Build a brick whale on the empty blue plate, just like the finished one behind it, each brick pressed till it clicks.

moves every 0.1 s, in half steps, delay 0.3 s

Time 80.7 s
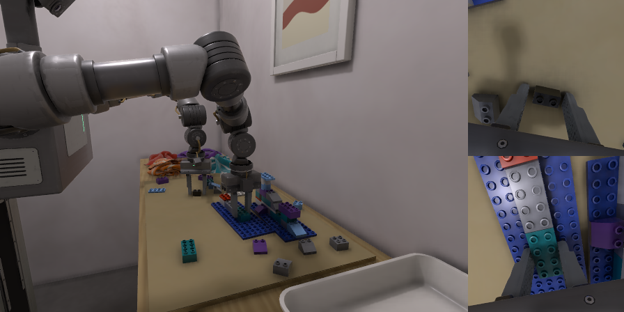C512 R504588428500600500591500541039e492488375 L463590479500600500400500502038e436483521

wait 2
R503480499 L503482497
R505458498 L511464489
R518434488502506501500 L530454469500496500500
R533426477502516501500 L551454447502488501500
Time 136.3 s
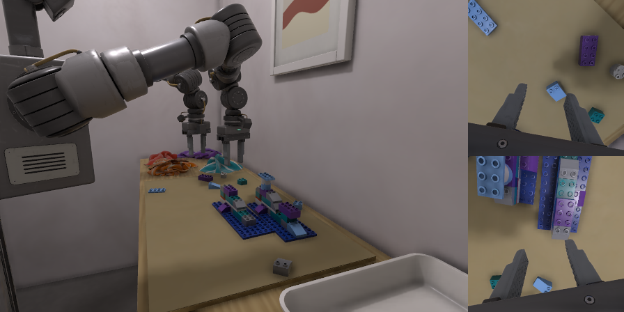C512 R499555460499600501425500434049e499468400 L460556505500600500573500569050e403468521

R610510473509568504500
R610508473510568502500
R609510475513568501500
R604524477512566498500
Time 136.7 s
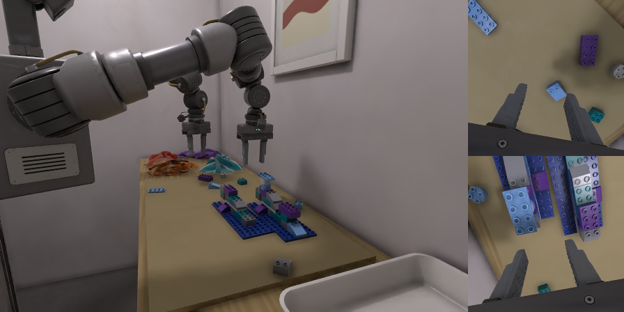C512 R518554455497600507405500470049e504471393 L460556505500600500573500569050e403468521

R597542479510564496500e516540483
R581566481509556495500e516552487
R559584487508546497500e515562489 L500500500
R535592493505530498500e512562498
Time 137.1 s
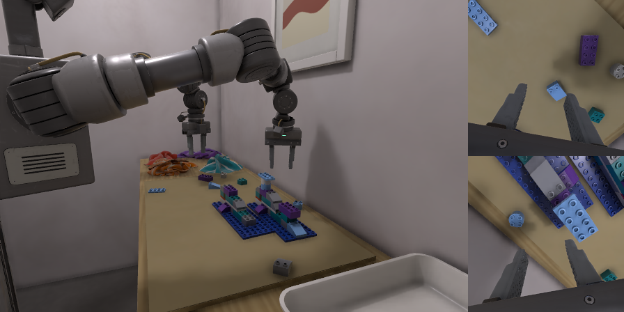C512 R540558451502599515401499517049e508479387 L460556505500600500573500569050e403468521

R519584497503514497500
R506562500
R500540500
R499518502
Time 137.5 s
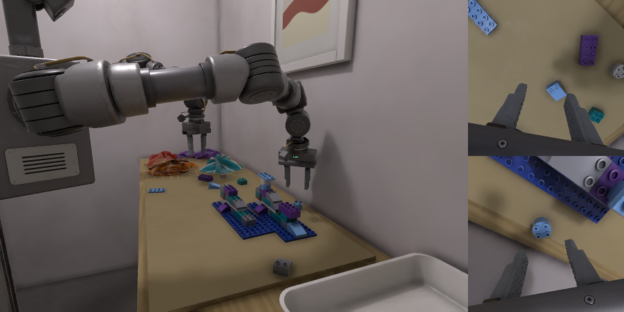C512 R551575448508598518410499544049e511490386 L461556505500600500573500569050e403468521

R497506501500500500500
hold
R498500499
R500500500
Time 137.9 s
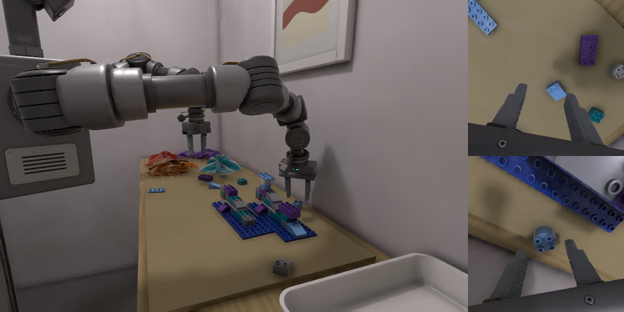C512 R551582448509598519411500545049e511496386 L460556505500600500573500569050e403468521

R500510500
R503526499
R503536499
R501532498
R500522500
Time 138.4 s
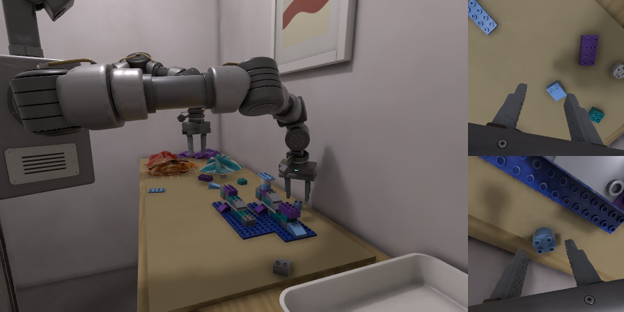C512 R551584448509598519411500545049e511497386 L460556505500600500573500569050e403468521

R500508500
hold
hold
R500500500500500500460
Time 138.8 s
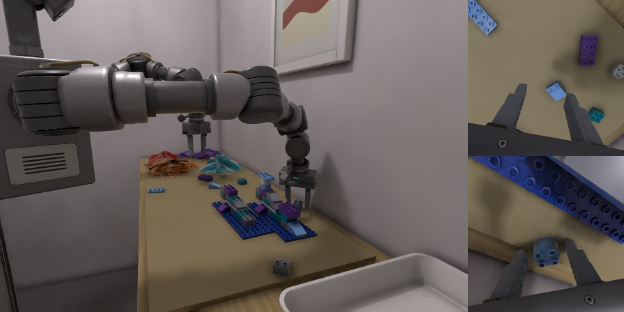C512 R552589448509598519411500545049e511501387 L461556505500600500573500569050e403468521

R500500500500500500460
R500500500500500500460
R498500499500500500460
R498500499500500500469
hold
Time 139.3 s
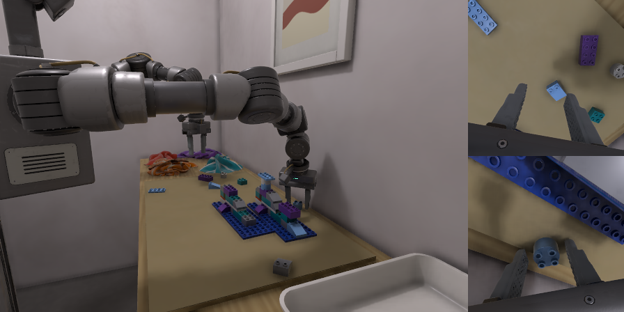C512 R552590448509598519411500545043e511501387 L460556505500600500573500569050e403468521

hold
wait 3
R500478500 L508506512502514501500
R500450500 L516514524505530504500
R497416501500496500500 L524520531509554506500
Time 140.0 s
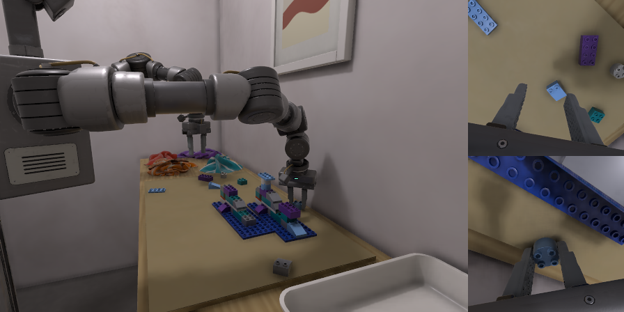C512 R551590448509598519411500545030e511501387 L460556505500600500573500569050e403468521

R489396500500490500500e496432488 L527522535511572504500
R476386501500476500500e492418482 L526522536514582503500
R461386501500462500500 L527522539516584502500
R436402502500454500500 L527522539517586500500e513510488
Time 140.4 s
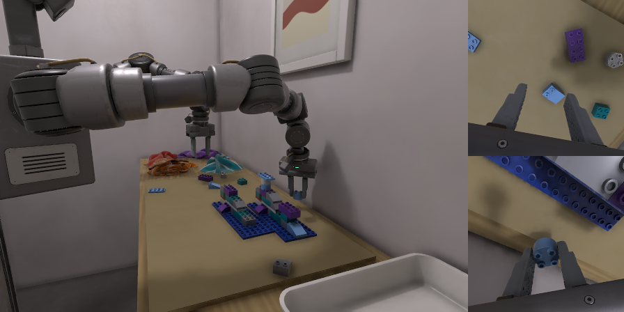C512 R551578448509598519410500543030e512496386 L464559510497600504588500547050e407469517

R416426505500450500500 L528522537516586498500e503520510
R396462507499450502500 L527522539515586495500e491522527
R385492507499450502500 L527522539513586494500e485520533
R380510508499450502500 L527524539514586493500e479524541
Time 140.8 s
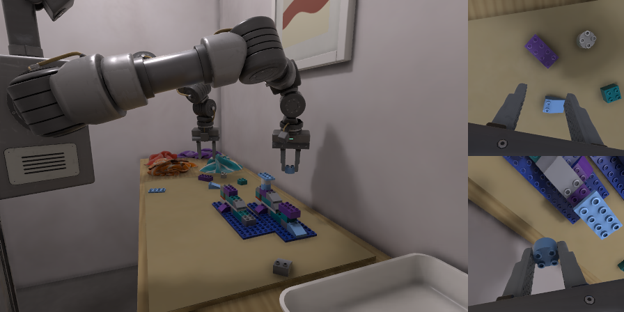C512 R541556448504598521402500518030e510480381 L470563518502599516599500489050e411470512

R379518507499450502500 L530524538513586490500e472524547
R380526508499456502500 L528522537510586487500e464520552
R385536507499466502500 L526524536508584486500e460528555
R405552507499478502500 L525524538505574487500e468534547
